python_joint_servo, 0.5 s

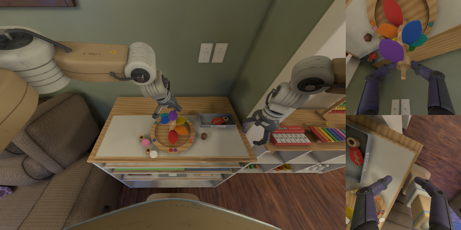R joints 113 48 -125 108 -69 9 -54, 369 -353 175, 0 0 -100, -93 -36 0, 50, tips 0 -34 146, 0 33 147. L joints 102 3 -102 87 -63 -13 56, 488 1 237, 45 -23 -86, 47 88 0, 25, tips 0 21 145, 0 -21 146. Torso joints 627. Base. Head 0 49. Camera 95 -2 634, 66 0 -75, 0 -100 0
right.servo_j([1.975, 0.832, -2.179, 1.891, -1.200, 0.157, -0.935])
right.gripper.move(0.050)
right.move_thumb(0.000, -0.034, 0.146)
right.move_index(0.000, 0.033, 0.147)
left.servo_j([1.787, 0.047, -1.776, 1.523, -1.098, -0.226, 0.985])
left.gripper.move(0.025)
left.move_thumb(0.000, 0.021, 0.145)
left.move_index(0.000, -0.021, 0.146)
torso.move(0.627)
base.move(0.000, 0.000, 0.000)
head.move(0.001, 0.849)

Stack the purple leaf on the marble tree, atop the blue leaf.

right.servo_j([1.973, 0.832, -2.180, 1.890, -1.199, 0.156, -0.936])
right.move_thumb(0.000, -0.033, 0.146)
left.servo_j([1.733, 0.038, -1.842, 1.517, -1.023, -0.275, 0.975])
left.gripper.move(0.012)
left.move_thumb(0.000, 0.022, 0.145)
left.move_index(0.000, -0.022, 0.146)
head.move(0.002, 0.848)
